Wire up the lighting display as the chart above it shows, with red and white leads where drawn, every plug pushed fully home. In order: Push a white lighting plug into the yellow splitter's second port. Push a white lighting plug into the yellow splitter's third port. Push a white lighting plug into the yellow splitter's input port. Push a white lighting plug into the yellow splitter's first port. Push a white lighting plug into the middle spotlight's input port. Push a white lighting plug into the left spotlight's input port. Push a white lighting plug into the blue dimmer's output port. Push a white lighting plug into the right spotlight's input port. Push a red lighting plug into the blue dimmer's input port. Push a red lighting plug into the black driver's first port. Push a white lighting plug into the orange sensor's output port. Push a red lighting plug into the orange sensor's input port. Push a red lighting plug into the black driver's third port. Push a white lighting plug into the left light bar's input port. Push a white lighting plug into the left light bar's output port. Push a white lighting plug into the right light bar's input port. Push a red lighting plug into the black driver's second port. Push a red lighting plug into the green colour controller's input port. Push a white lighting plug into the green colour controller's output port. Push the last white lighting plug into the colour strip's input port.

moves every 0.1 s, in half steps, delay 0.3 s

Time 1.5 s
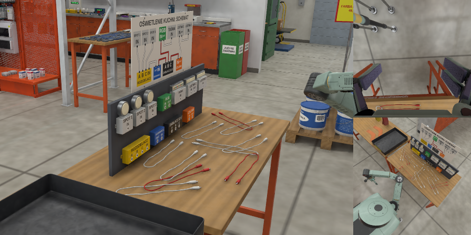C519 R670624544500600500452500412120e645591626

hold
B500501500
B502503500
B503507500
B505511501
B506514501
B508517501
B509521501
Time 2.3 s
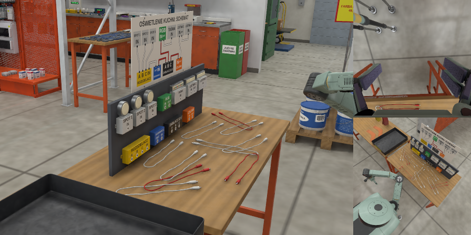C519 R669624543500600500452500412120e644591625

B510524501
B512526502
B513529502
B514532502
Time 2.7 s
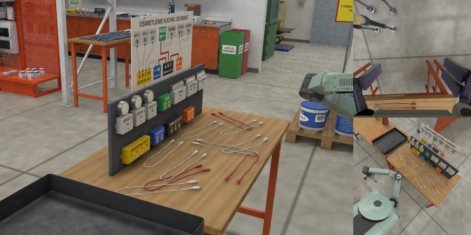C519 R662624537500600500453500412120e637591620

B515534502
B516536502
B517538502
B518540502
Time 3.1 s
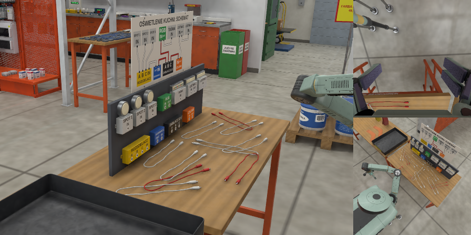C519 R652624528500600500453500412120e626591610

B518541502
B519543503
B519543503
B520545503
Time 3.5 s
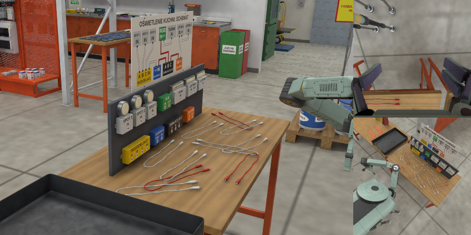C519 R638624516500600500454500411120e612591598

B520545502
B520545502
B520545503
B520545503
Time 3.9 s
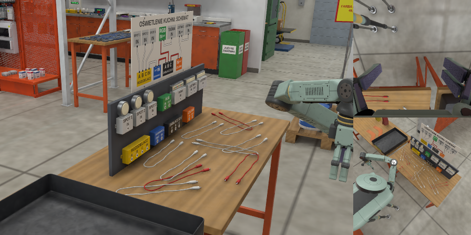C519 R622624503500600500455500411120e596591584

B520543503
B519542502
B519542502
B518540502
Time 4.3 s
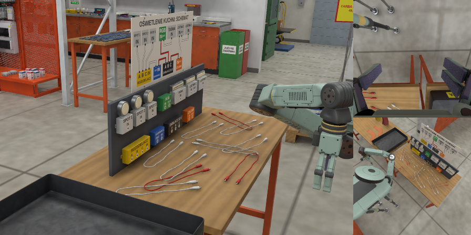C519 R606624488500600500455500411120e579591570

B517538502
B516537502
B515534502
B514531502
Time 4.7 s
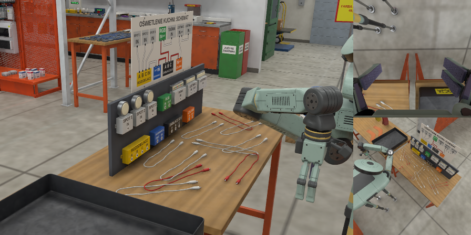C519 R591624475500600500456500410120e563591556

B513529502
B511526502
B510524502
B509520501
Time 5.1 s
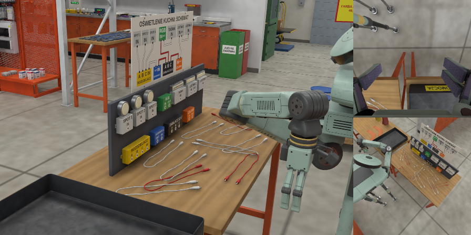C519 R579624464500600500456500410120e551591545

B508517501
B507514501
B505511500
B503507500
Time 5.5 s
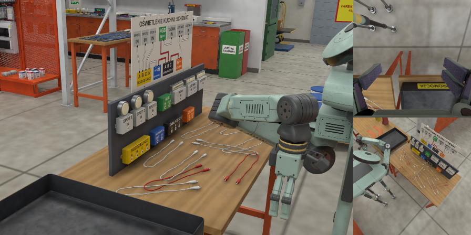C519 R571624456500600500457500410120e542591537

B501504500
hold
hold
hold
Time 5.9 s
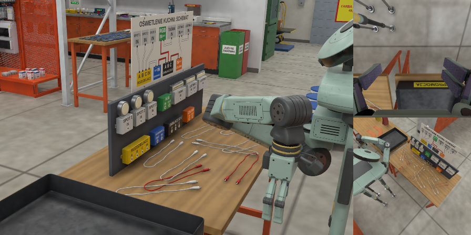C519 R566624452500600500457500410120e538591533

hold
hold
hold
R504500499498498498500
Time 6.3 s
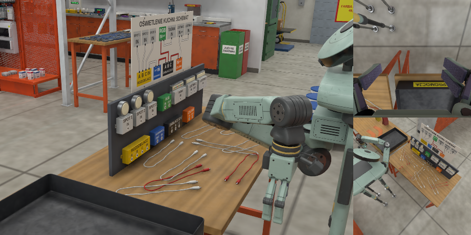C519 R566624452500600500457500410120e538591533

R510502497497496493500e499500506
R517502496495492489500e500496512
R523500495492490487500e500496514
R531500494488488482500e497500518
R537498493487486478500e497500522
R542494492483484475500e496498526
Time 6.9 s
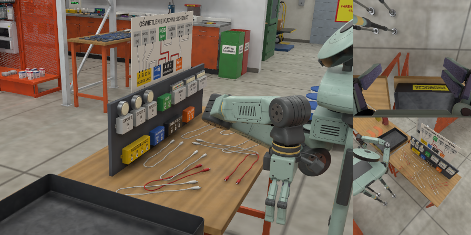C519 R569624451504600498460500408120e538591534

R548488489480482471500e497498532
R552482487476482468500e499498534
R555474486473484466500e499498538
R555464484469486465500e498498542
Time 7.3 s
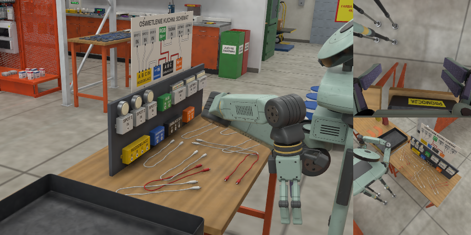C519 R576624450520597490470496405120e537590539

R555456482463488462500e500498544
R552444477459492462500e501498549
R542432474455498461500e503500551
R530422472453504461500e506498555
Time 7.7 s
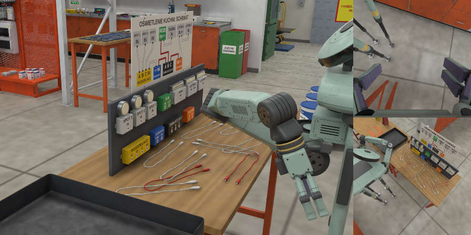C519 R588618447544586475479483404120e537589546

R512418469453512465500e508498556
R493414467450520467500e508500556
R471410465450528469500e512500558
R446416468453536473500e514498559
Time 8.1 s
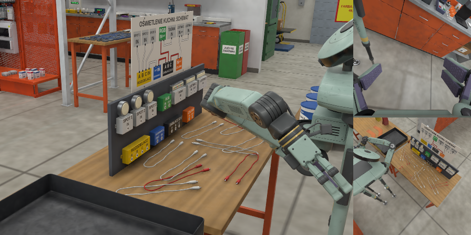C519 R598604442566559453474460412120e538588556

R421422470457546476500e518498559
R396436477462556480500e520498559
R374454488470564486500e522500558
R358476502479568491500e524498556
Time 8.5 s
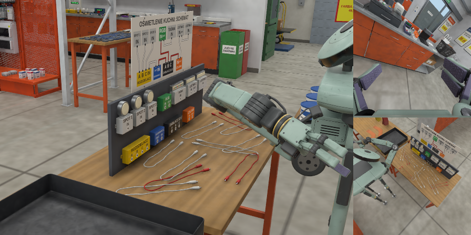C519 R592586434563523425448441438120e541587568

R344502518489572492500e528498555
R339528537501576496500e531496553
R342552560512576498500e533494551
R349576581527574498500e536492548
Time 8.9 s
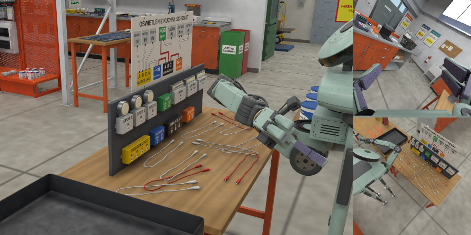C519 R566575431524498403423438482120e546586581

R362596603537572495500e540490546
R381612624545568494500e542488542
R405616640552562491500e541488538
R410602663547564485500e541496540
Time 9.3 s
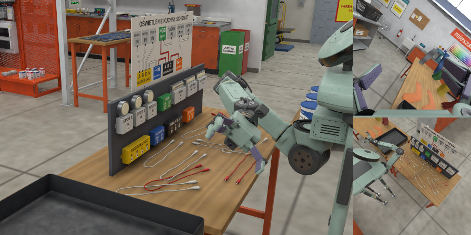C519 R533586443470506405423439521120e552585592

R409570681533568479500e540508546
R404562702521574465500e538520548
R407582727514582447500e533530549
R435598729507580438500e530536547
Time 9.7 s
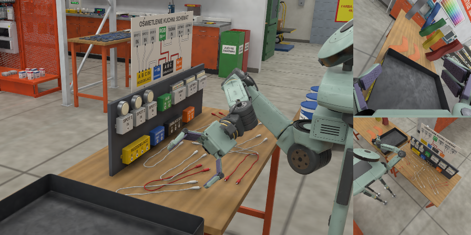C519 R509609473432537437433435535120e561585602

R475600719505572434500e532536545
R512592694503562436500e531532539
R538584673503556438500e531530535
R554570643500546441500e528528528
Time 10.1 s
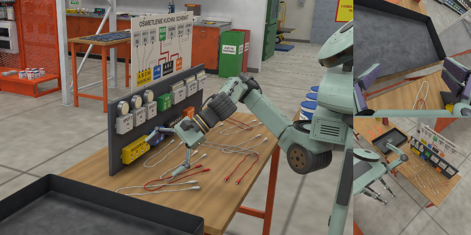C519 R491626520428568483440453565120e569593614

R563558620498540443500e527528526
R563542596497532451500
R561534580496526457500
R554524560495520463500
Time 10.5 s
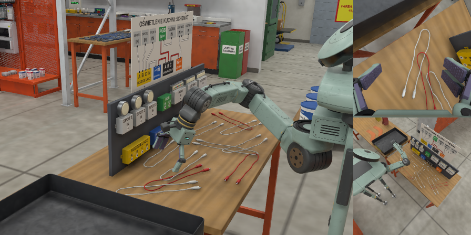C519 R498644558465593506455477586120e576601623

R548518547494516469500
R537512536496512475500
R527506524497508481500
R514504514497506490500
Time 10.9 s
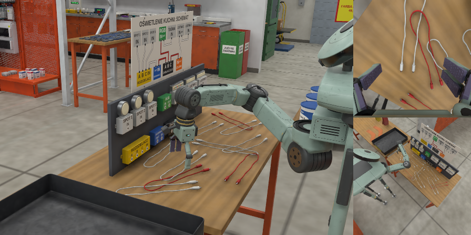C519 R511652575497600506467493594120e582606627

R507502507
hold
hold
hold
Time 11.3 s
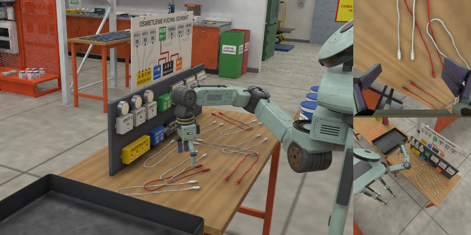C519 R517653581511599503473500596120e584608629

R498506500502500498460
R500510500502500498460
R500516498500500500460
R500520500500500502460
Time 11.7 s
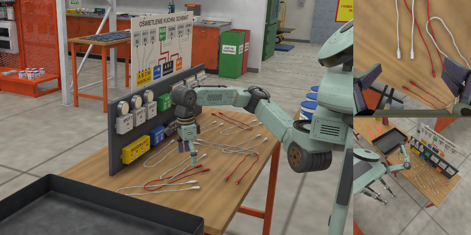C519 R517654581512599503474500596120e584608629

R500522500500500500460
R500522500500500500460
R500522500500500500460
R500518500500500500460
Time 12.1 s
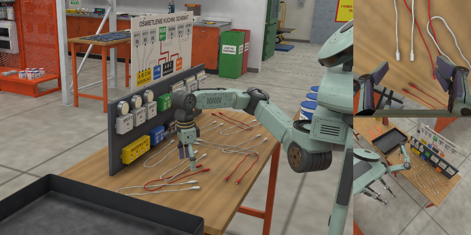C519 R517657581512599504474500596094e584609629

R500514500500500500460
R500512500500500500461
R500510500
R500508500
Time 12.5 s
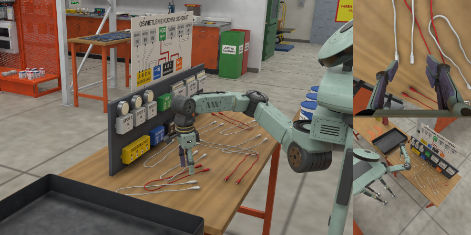C519 R517662581512599504474500596057e583612630

hold
hold
hold
R500524500500498500500e502506502
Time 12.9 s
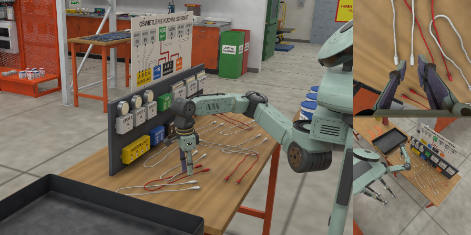C519 R517664581512599504474500597025e583613630

R500548500e501516504
R500554500500498500500e499522504
R500546500
R502530500
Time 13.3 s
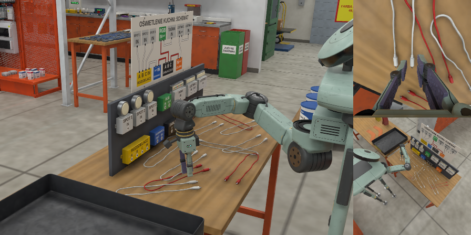C519 R517667581512599504473500596023e583614630

R500514500
R500506500
hold
hold
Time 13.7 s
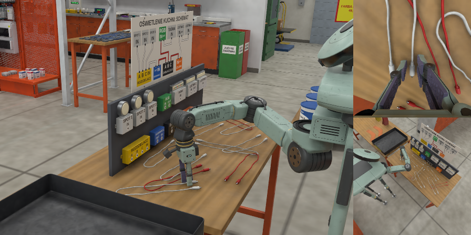C519 R517675581512599504472499596022e583618631

R500506500500500500478
hold
hold
hold
hold
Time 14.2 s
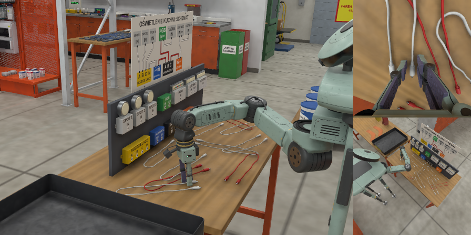C519 R517675581511599504472499596022e584619631

hold
hold
hold
R500488498
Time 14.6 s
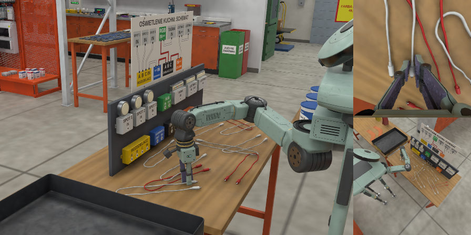C519 R517675581511599505473499596011e584619631

R500460498
R495436503500516500500e501466494
R488434512500542500500e501458492
R479450519498564500500e503464492
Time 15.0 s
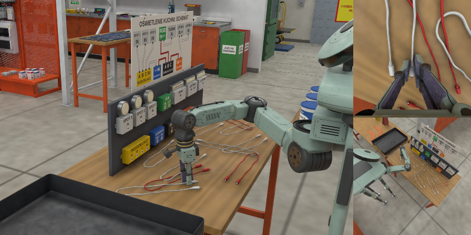C519 R517675581511599504472499596011e584618631

R475470523498578500500e503474494
R474484525500586500500e505480497
R474488525502586500500e507480497
R472488524502588502500e508480497
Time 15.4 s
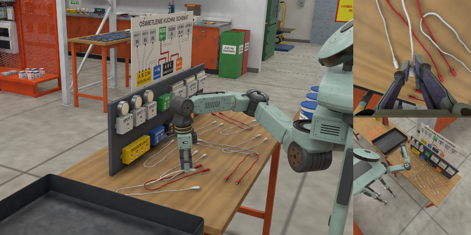C519 R515662583512599500500500600011e584611630

R475486523500586502500e508480497
R474486525500588502500e510480497
R474488525500588500500e509478495
R475492523500586500500e509478495
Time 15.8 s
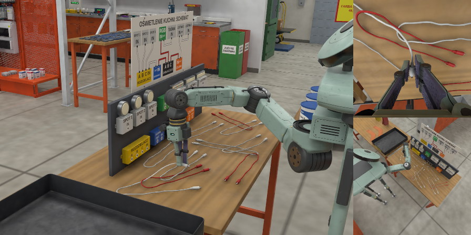C519 R509659589510599493561499579011e585607629

R475494523500586502500e506490499
R474496525502588502500e503508505
R475500523500586500500e502504502
R475504521500586500500e500506502
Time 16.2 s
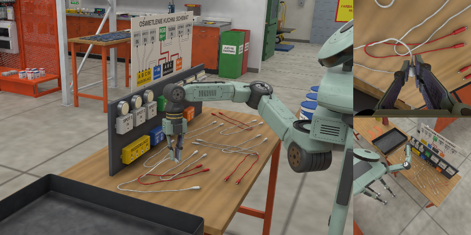C519 R503656594503599488597500525011e587602628

R475508523500588500500e496508501
R475510523500588502500
R475512523502588502500
R475510521502588500500e490500497
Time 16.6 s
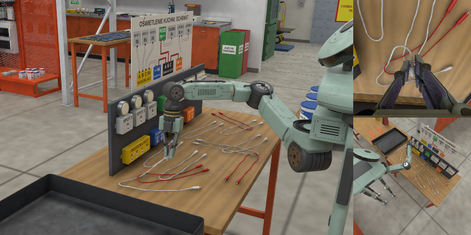C519 R498656599496599489592500461011e587603629

R473512520500588500500e482506495
R473512522500588502500
R473512522500586502500
R468514524500586500500e471506490
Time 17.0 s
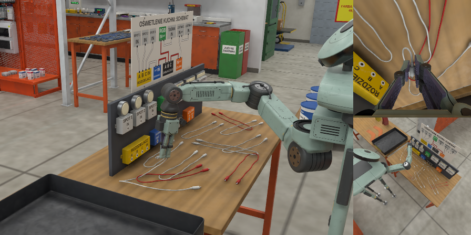C519 R492658604489599495548501412011e586603628

R462518525500580500500e461516488
R460524525502558500500
R461524521502530500500
R470518514
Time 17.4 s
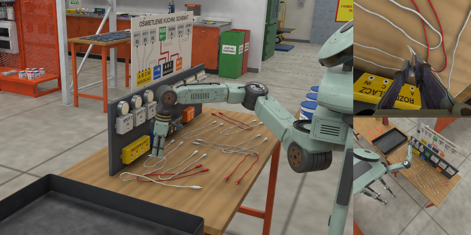C519 R485661608488599502485500401011e581604626

R485508506500502502500
R498502502
hold
R500500500
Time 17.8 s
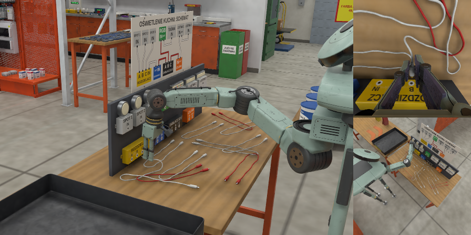C519 R477666613490599506458501409011e573607623

hold
R495498503
R485496508
R480496509
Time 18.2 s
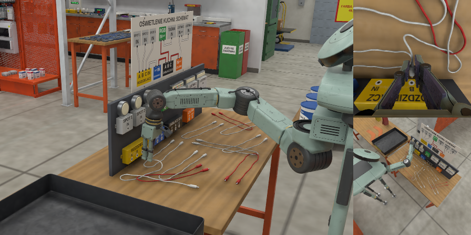C519 R477666613489599505458500409011e573608624

R480498509502498502500
R485500508503500505500
R485500506503500507500
R485500508503500508500
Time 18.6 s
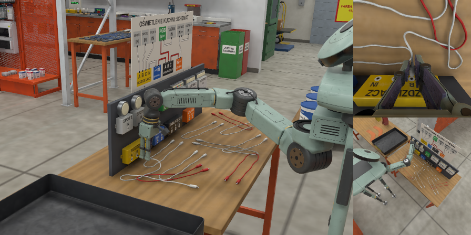C519 R474666615489599505458500409011e571608622

R483498508
R483498508
hold
R493498503
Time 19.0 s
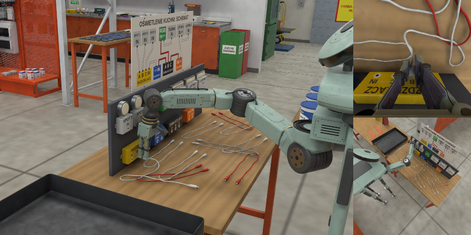C519 R472666616486599506458500409011e570609622

R498498500
R502498500
hold
hold
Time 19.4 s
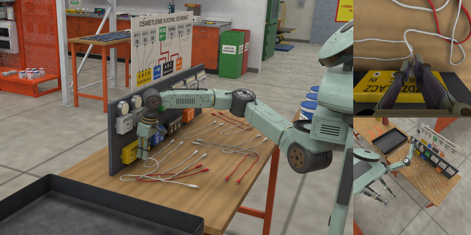C519 R471666616486599507458500409011e570609622

R500498498500500500511
Re500492498
hold
hold
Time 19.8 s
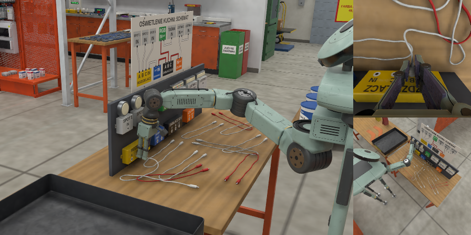C519 R471666616485599507458500409011e571609623

R504498501
R517480494
R534460489500504500500
R556456506500526500500
